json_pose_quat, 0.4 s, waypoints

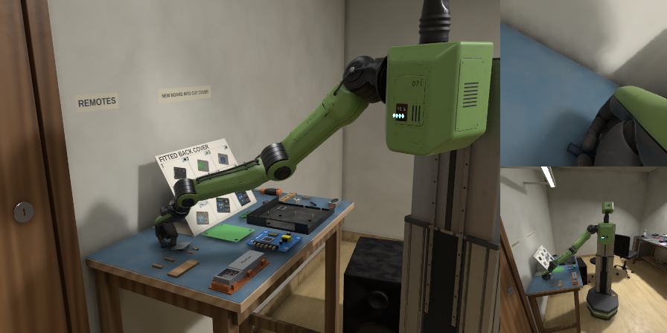R 484 -609 -1, 0 0 -100, 18 -98 0, 0, tips 17 35 106, 19 55 108, 6 43 70, -10 40 62. Base. Camera 945 590 534, -54 -81 -22, -83 56 -3
{"arm": {"position": [0.484, -0.609, -0.001], "rotation": [0.000, -0.996, -0.091, -0.001], "gripper": 0.000, "thumb": [0.017, 0.035, 0.106], "index": [0.019, 0.055, 0.108], "middle": [0.006, 0.043, 0.070], "ring": [-0.010, 0.040, 0.062]}, "base": [0.000, 0.000, 0.000]}

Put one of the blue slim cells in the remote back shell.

{"arm": {"position": [0.484, -0.609, 0.003], "rotation": [0.001, -0.996, -0.091, -0.002], "thumb": [0.018, 0.043, 0.102], "index": [0.021, 0.047, 0.104], "middle": [0.006, 0.044, 0.066], "ring": [-0.010, 0.041, 0.058]}}
